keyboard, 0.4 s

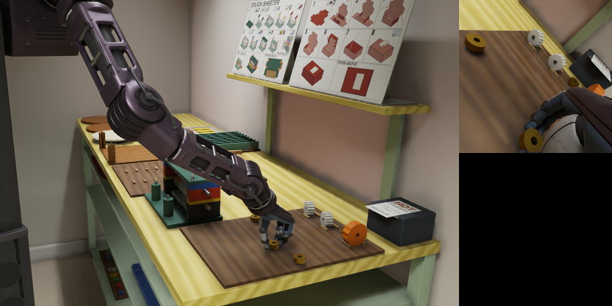R 114 463 924, -1 100 0, 80 0 59, 21, tips 13 22 104, 20 55 105, 6 56 105, -9 34 53, -18 33 49. Base. Camera 486, 1 26 97, 100 -3 0

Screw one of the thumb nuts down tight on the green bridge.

> a4 r23 w4 q1 x15 index 1 -2 -1 middle 0 -1 -1 ring 0 0 -1 little 0 0 -2
